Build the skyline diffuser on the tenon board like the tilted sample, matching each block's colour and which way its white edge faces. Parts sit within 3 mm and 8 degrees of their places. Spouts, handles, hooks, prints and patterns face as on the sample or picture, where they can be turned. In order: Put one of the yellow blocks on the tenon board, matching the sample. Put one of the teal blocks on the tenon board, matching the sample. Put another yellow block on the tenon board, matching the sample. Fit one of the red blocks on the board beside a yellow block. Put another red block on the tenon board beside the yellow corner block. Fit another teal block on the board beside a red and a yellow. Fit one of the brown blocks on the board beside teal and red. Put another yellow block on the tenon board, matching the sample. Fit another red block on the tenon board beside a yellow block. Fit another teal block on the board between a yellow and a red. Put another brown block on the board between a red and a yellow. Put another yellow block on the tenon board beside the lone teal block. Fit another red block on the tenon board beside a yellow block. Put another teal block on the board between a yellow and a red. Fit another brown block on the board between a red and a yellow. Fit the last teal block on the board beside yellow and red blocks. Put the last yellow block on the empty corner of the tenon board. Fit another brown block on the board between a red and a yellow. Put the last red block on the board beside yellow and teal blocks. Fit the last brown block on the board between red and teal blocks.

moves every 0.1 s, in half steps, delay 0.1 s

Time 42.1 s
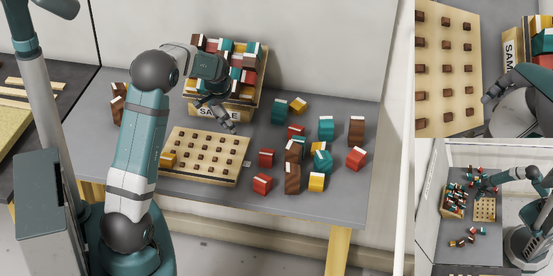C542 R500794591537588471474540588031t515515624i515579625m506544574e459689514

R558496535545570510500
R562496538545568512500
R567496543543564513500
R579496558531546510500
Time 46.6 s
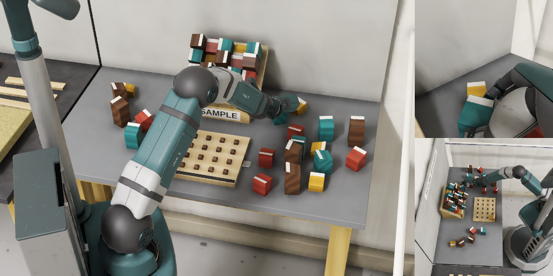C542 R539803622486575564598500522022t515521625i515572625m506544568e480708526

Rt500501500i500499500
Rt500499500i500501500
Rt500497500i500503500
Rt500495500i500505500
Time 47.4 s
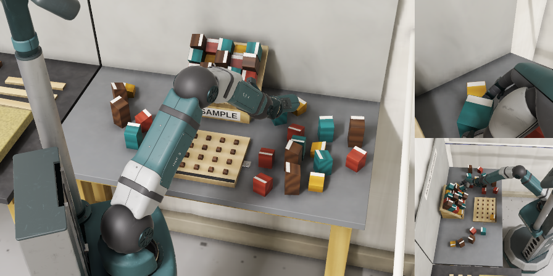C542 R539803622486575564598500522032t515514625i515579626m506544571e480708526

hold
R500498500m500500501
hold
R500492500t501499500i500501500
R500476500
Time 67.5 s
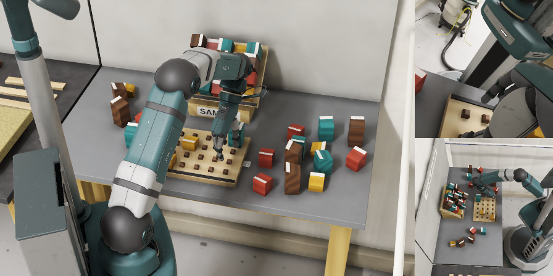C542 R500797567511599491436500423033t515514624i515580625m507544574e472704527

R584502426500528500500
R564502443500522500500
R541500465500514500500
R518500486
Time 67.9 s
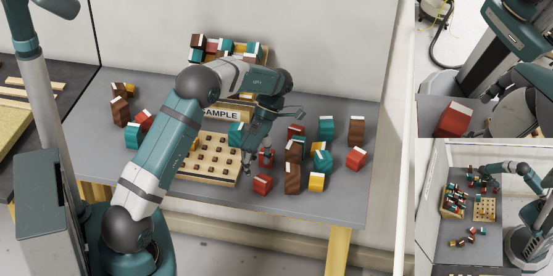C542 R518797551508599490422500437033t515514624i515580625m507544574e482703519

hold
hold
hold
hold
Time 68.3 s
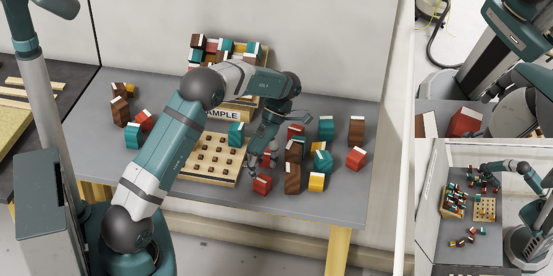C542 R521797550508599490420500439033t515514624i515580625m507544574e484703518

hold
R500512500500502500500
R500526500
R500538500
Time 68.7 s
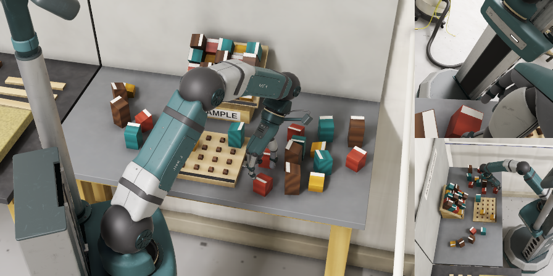C542 R520799550508599489420500440033t515514624i515580625m507544574e484704518

R500542500500500500500
R498536500
R500522500
R500510498
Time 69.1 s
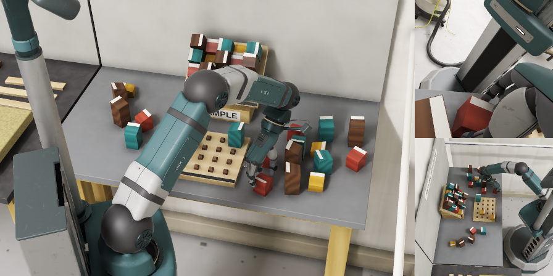C542 R520806550508599489420500440033t515514624i515580625m507544574e486707520

hold
hold
Rt500505500i500495500
hold
Rt500505500i500495500
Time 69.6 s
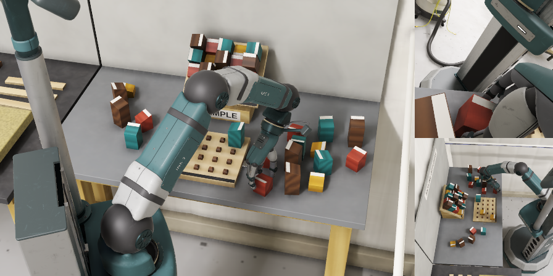C542 R521807550508599489420500440033t515514624i515580625m507544574e486708520

Rt500504500i500495500
Rt500504500i500495500
Rt500499500i500499500
Rt500503499i501497499m500500499
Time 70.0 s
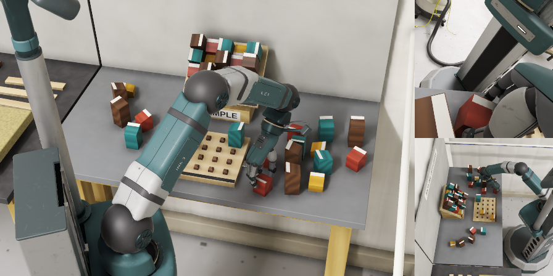C542 R520807550508599489420500440024t515519625i515574625m507544574e486708520

Rm500500497
R500500500498502498500t500505499i500496499
R500500502495508495500i500496500m500500497
R498500502491514493500m500500497
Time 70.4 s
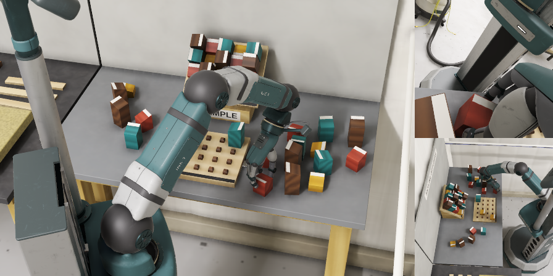C542 R521807550508599489420500440024t515520624i515573625m507544572e486708520

R500500502493510495500
hold
hold
hold
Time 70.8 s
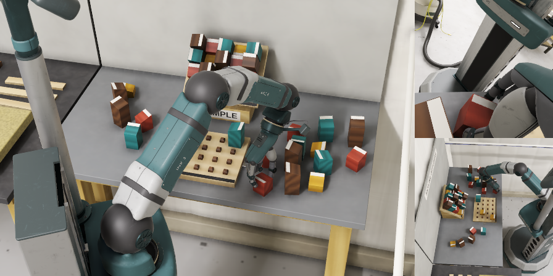C542 R521807550511598484416500446023t515520624i515573625m507544569e486709521

Rt501508499i501492499
R498496500500502498500t501513498i501487497m500500498
R496482501499506492500t501516497i502485496m500500497
R491466507498514484500t501517497i502484496m500500497
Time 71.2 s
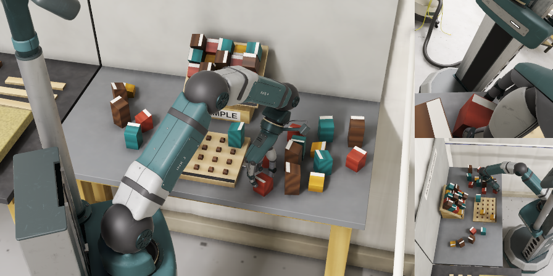C542 R520807550512598484416501446022t515520624i515572625m507544568e486709521

R475454525498528468500m500500497
R458454543498540453500
R449466554502550448500m500501498
R449482554508556449500
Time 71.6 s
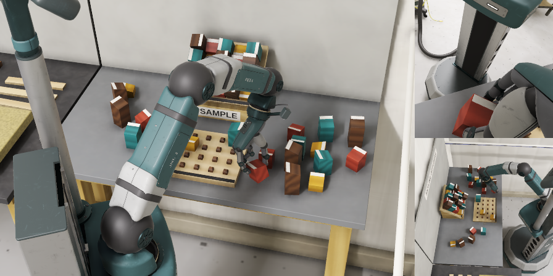C542 R516799555529593479409519462022t515521624i515571625m507544565e478701520

R453492553514562453500
R457494551517564458500
R462496548521566464500
R466496546524570471500
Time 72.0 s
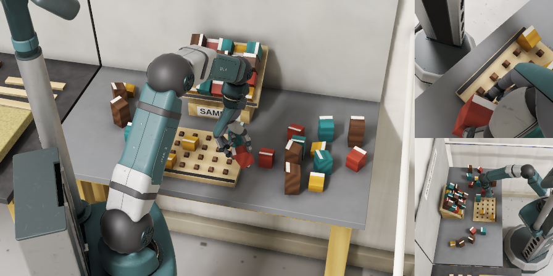C542 R505795567549581467417554510022t515521624i515571625m507545564e467694518

R468496542527570475500
R468494542529572479500
R468494542532572486500
R466494542533572490500
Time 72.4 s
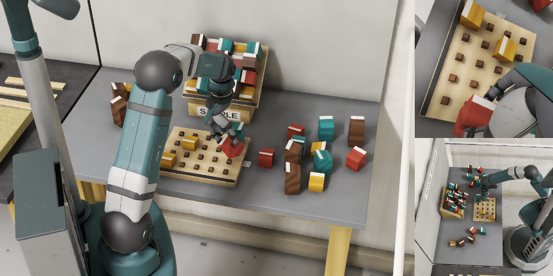C542 R497794576543580458444560558022t515521624i515571625m507545563e461690516

R466492542535572494500
R466492542538570501500
R466492542540568505500
R465492542541568509500
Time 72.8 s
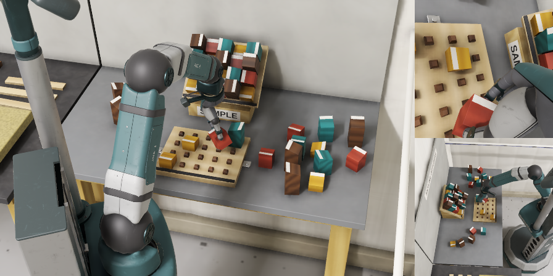C542 R490793585524590463485541590022t516521624i515571625m507545563e457687512

R463492542542566515500
R460492543544564520500
R458494547543558524500
R456494547541552525500
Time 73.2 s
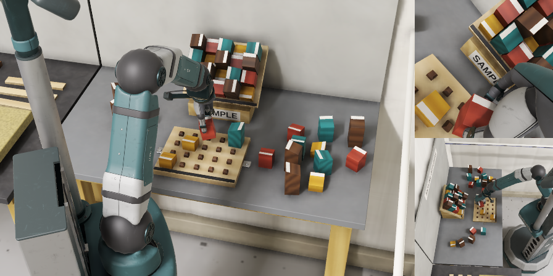C542 R482792595501599486527513595022t516521624i515571625m507545563e453684508

R463496538533538522500
R472496527524524517500
R484498514511512509500
R493500505
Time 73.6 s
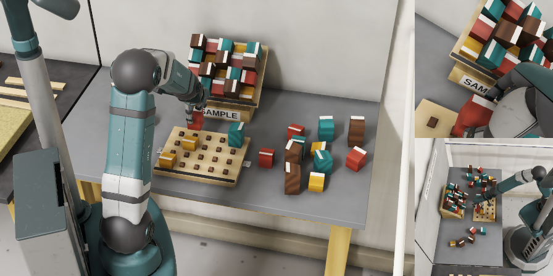C542 R474791603486599509549499587022t516521624i515571625m507545563e451683507

hold
hold
R500506500498498498500
R498514502498496498500
R498522502
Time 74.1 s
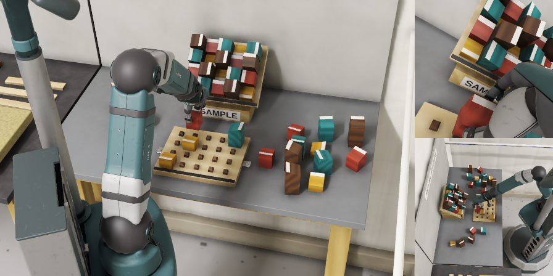C542 R474792604486599509549499587022t516521624i515571625m507545563e451684508

R500524500498498500500
R500524498
R500526498
R500524498
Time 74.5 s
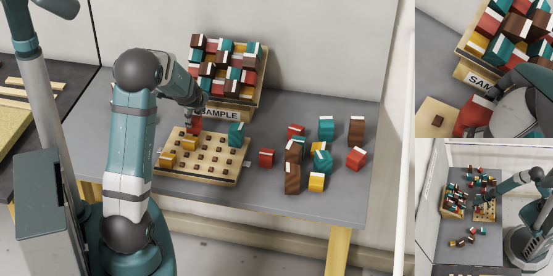C542 R474797604486599507547500588022t516521624i515571625m507545563e452685511

R500518498
R500510498
R500504500
hold
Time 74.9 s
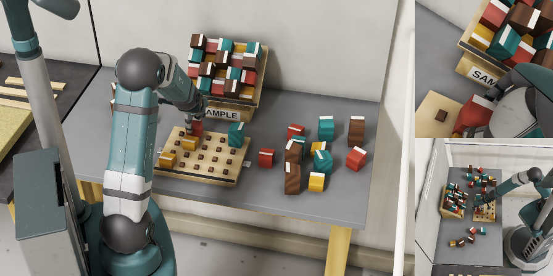C542 R474801604486599507547500588022t516521624i515571625m507545563e452687513

hold
R500502500t502526493i503476493
R500506500t504537487i505466487
R500512500t504537486
R502516500t503538486i505465486
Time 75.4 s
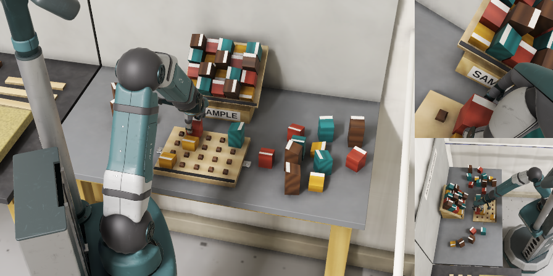C542 R474801604486599507547500588021t516521624i515571625m507545563e453687514

R502522500500500500500t503537486m500500499
R500524500
R500522498
hold
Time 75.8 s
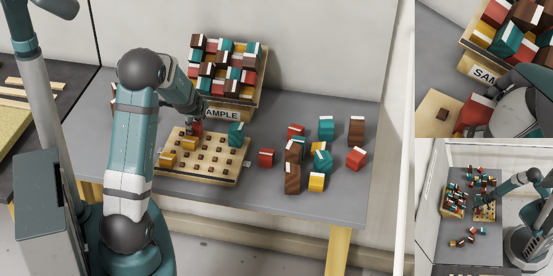C542 R474803604487599508547500588020t516522624i518571625m507545563e453688515

hold
hold
R500508500t502519495i501481495
R500502500t500499500i500499500
R500502500t500498500i500502500
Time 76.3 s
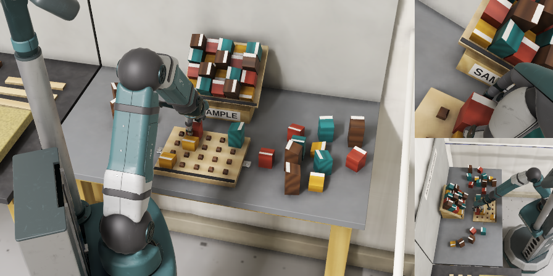C542 R474803604487599508548500588020t516522624i518571625m507545563e453688515

R500498500t500497500i500504500
R500480498t500493500i500507500m500499503
R502462502500498498500i499507500m500499507
R502454514504484486500t499496500i498503500m500498507
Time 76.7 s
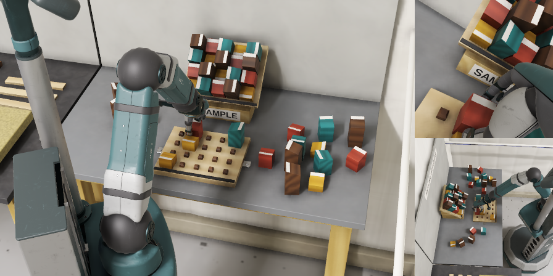C542 R474802604486599507547500588027t516518624i517575625m507545563e453687514

R500462528507470475500t499500500m500499507
R502482532509470473500t500501500m500500505
R503500527507478479500
R502512514503488488500
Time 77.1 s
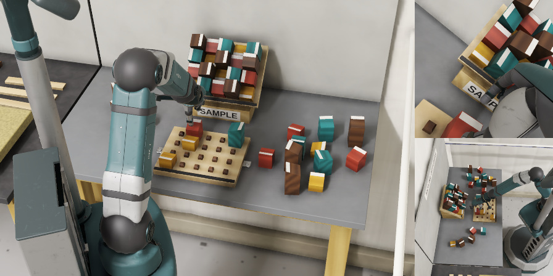C542 R475794608499599510532491594031t515514624i515579625m507543572e451686512

R500516504m500500501
R498516500
R500514498
R500516496
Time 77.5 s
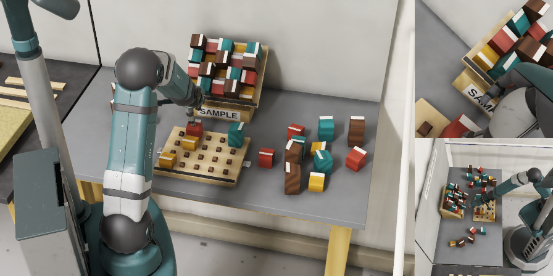C542 R475797610504599512526488596031t515514624i515579625m507543574e452687514

R502520496
R502524498
R500528498t500500501
R500528498
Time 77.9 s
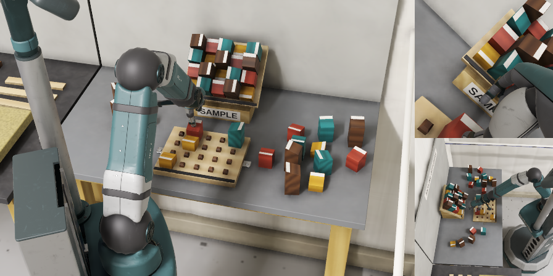C542 R475797610504599511527488596030t515515624i515579625m507543574e452687515

R502526498
R502512500t501499501
R502498502t501498501
R502496502t501498501
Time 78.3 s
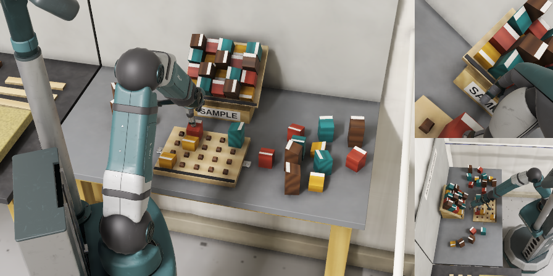C542 R475797610503599510527489596029t515517624i515579625m507543574e452687515

R502496500
hold
hold
R504480497t500500499
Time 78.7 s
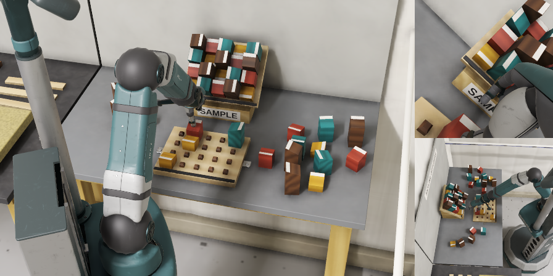C542 R475797610504599511527488596031t515514625i515579625m507543574e452687514

R511462491500502498500
R542460471497502494500
R573470451493504491500
R590480439492504487500
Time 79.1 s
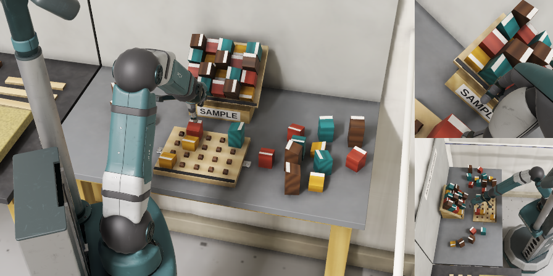C542 R479791607506599511527488595031t515515624i515579625m507543574e452685510

R595488435490504485500
R597492436490502485500
R599494434488502484500
R599496434488502484500
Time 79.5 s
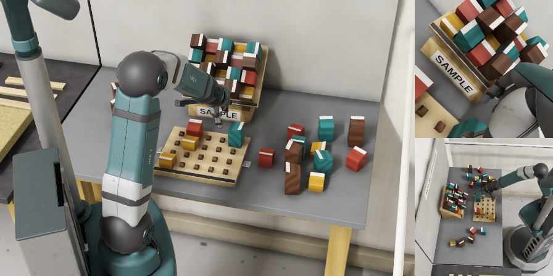C542 R498788595516599504529491595031t515515624i515579625m507543574e455682503

R599500434488502486500
R592520439487502488500
R583540446487502490500
R555548463491500493500
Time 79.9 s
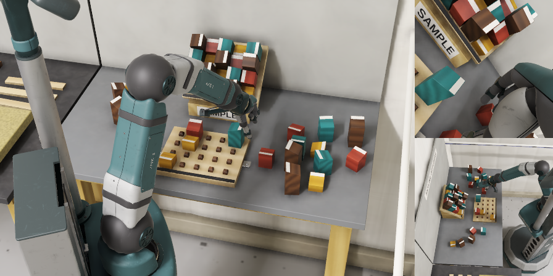C542 R515788583524597497530496595031t515514624i515579625m507543574e460682500

R527544481
R509526491498498498500
R504510497
hold
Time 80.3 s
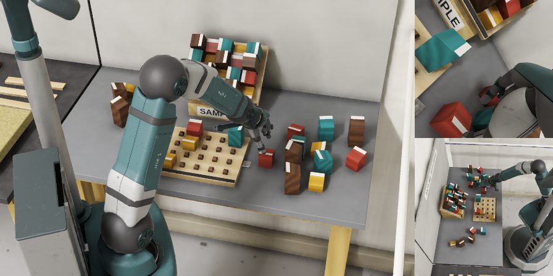C542 R525797576529595491529500596031t515514624i515579625m507543574e465685503

R500500500
R500502500
R500512500
R500524500502502500500
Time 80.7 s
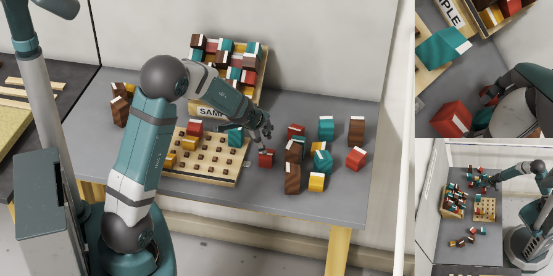C542 R525797576529595491529500596031t515514624i515579625m507543574e465685503

R502536500
R502542500
R500536500
R500522500t500505500i500495500
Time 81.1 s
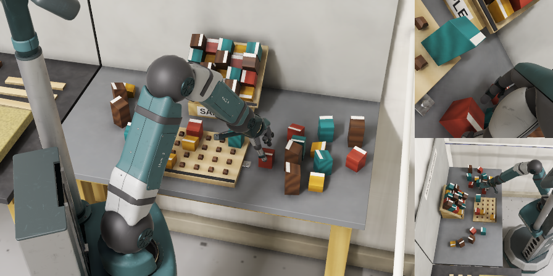C542 R525805576529595492530499595031t515514624i515579625m507543574e468687506

R498510500
Ri500495500
Rt500504500i500495500
Ri500495500
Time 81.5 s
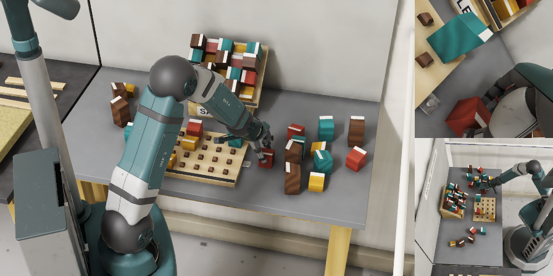C542 R525807576529595492530499595025t515519624i515574625m507543574e469689508

Rt500499500i499500500
Rt500502500i500497500m500500499
Ri500497499m500500497
R500500500500502502500t500505499i501496499
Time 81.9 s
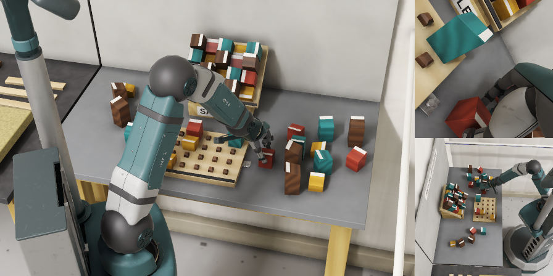C542 R525807576529595492530499595023t515519624i515572626m507543573e469689508

R502500500503512508500i501496499m500500497
R504500499506522517500m500500497
R506498499511534524500t500504500
R506498499515542528500m500501498
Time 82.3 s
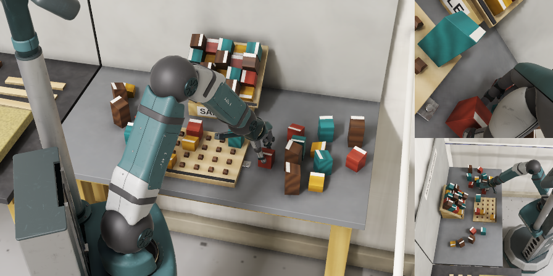C542 R525807576520598492540499592022t515520624i516571625m507543569e470689508

R506500497517544528500
R507500495519544527500
R505500495521546525500
R505500495523544523500
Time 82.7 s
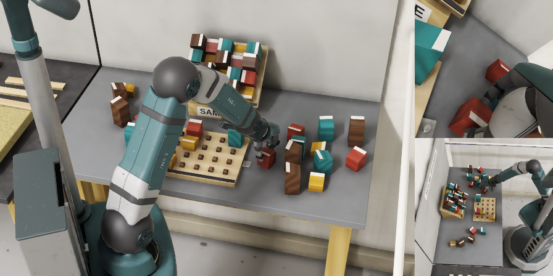C542 R526807576499600502567500574023t515520624i516571625m507544568e471689507

R505500495520538517500
R503500494517528512500
R500500496509516507500
R500500498504506502500
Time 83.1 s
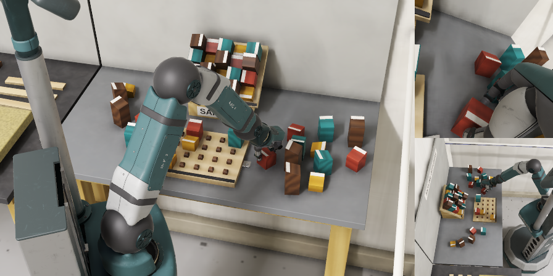C542 R526807576489598517584500555023t515520624i516571625m507544568e472689506

hold
hold
R500498500t501508499i500492499
R500494500t502514497i501487497m500500499
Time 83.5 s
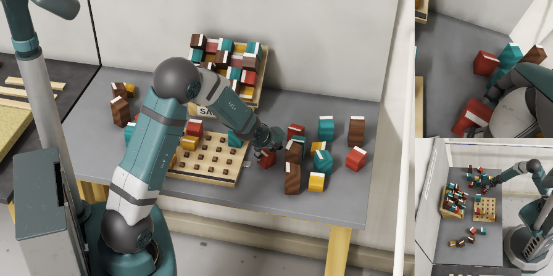C542 R526807576489598517584500554023t515520624i516571625m507544568e472689506

R500480502494492499500t502516497i502484497m500500497
R498462504486482496500t502517496i502484496
R493444507473464493500m500500497
R487432510461448491500m500501498
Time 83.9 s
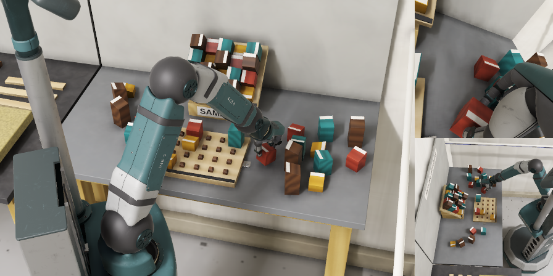C542 R526803576490599512581501559021t516521624i515570625m507544566e470687505

R476432513457436493500t501516497m500501498
R466442514457432493500
R458456515460428495500
R452468514462428495500
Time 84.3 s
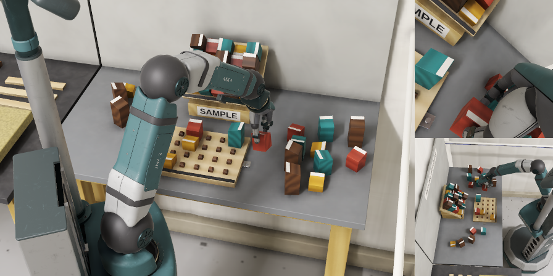C542 R522790577498598480550518585022t516521624i515570625m507545563e465685503

R446482513464426498500
R442492513466426500500
R442502513470424500500
R442506511469424502500
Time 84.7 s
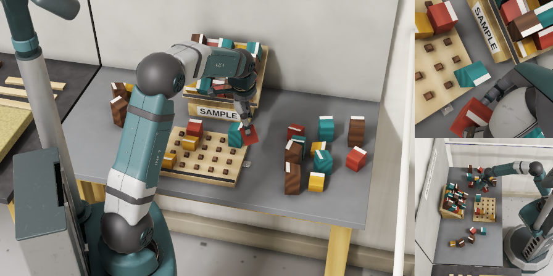C542 R510785579519589458496543590022t516521624i515570625m507545563e463686507

R445506507471424504500
R447508507473424507500
R447508505475422509500
R447506503474422511500
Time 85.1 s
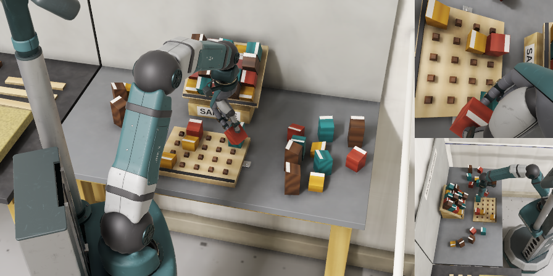C542 R500786581541581458450558564022t516521624i515570625m507545563e461689513

R449506504476422513500
R449506502478424515500
R451506502478424517500t500516496
R451504502477424519500
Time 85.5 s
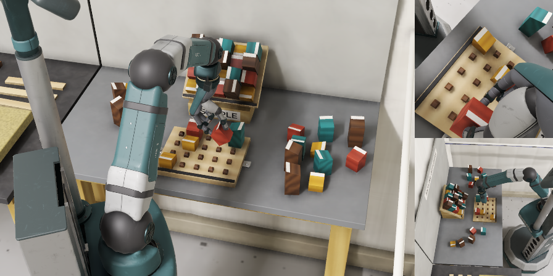C542 R489788582554579472421559516022t516521624i515570625m507545563e458692519

R451504502479424522500
R451504502479426524500
R451504502478426528500
R451504506478428530500
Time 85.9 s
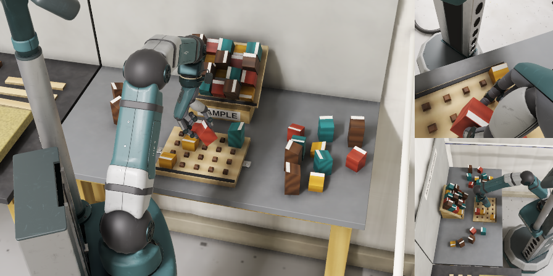C542 R479789583551585488418544462022t515521624i515570625m507545563e454695524

R449506506478428531500
R445506507480430534500
R442506509479432536500
R442506509479436536500
